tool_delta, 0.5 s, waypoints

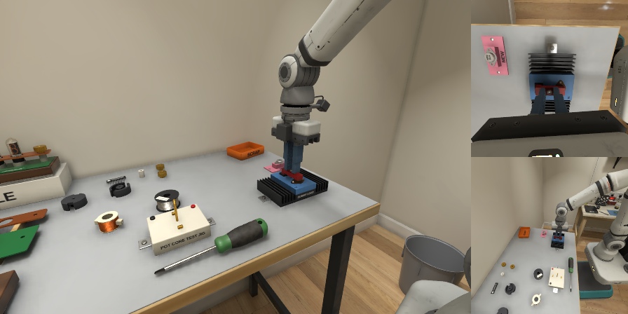R 135 222 515, -1 100 1, 55 1 -84, 15. Base. Camera 1107, -1 35 94, 100 3 0

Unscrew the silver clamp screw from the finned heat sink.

R500500500500500619500
